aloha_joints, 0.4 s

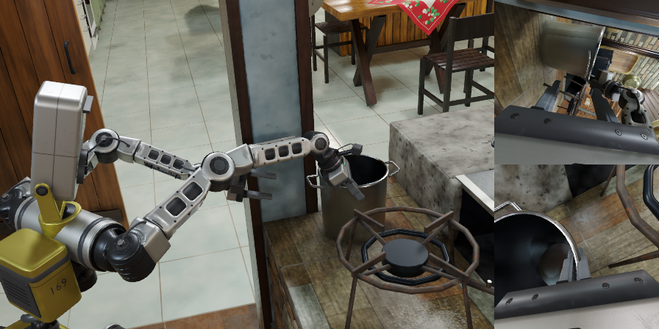R joints 110 5 125 35 31 56 32, 641 -514 174, 29 -48 -83, -86 -51 0, 4. L joints 108 -13 -121 68 -5 -13 -139, 547 -275 191, 52 -82 -25, 13 -21 97, 60. Torso joints 199. Camera -573 -1070 1016, 69 54 -48, 57 -82 -10
[1.891, -0.219, -2.106, 1.182, -0.094, -0.232, -2.430, 0.54, 1.911, 0.096, 2.188, 0.618, 0.549, 0.983, 0.558, 0.03, 0.199]

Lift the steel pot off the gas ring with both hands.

[2.105, -0.133, -2.199, 1.431, 0.049, -0.220, -2.390, 0.54, 1.812, 0.204, 2.154, 0.340, 0.553, 1.084, 0.633, 0.00, 0.200]
